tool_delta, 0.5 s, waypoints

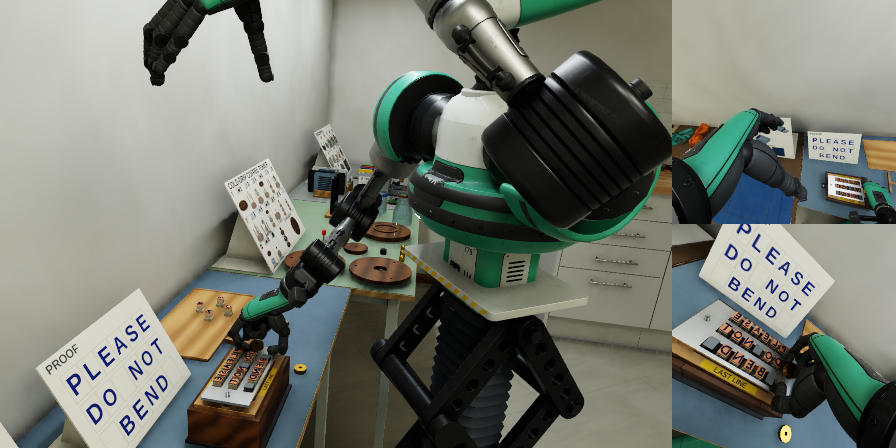R -112 527 818, -1 100 -1, -99 -1 17, 18, tips 16 24 107, 17 70 108, 6 44 67, -10 41 58, -22 42 53. L -135 16 582, -12 94 33, 94 0 34, 96, tips 15 12 123, 21 -106 124, 4 -106 125, -13 -107 122, -28 -104 102. Base. Camera 611, 2 31 95, 100 -6 0

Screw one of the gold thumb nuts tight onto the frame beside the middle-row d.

R476499500500500500499t500500500i499498499m500500505r500500505l500499503 L500501500 B500500500
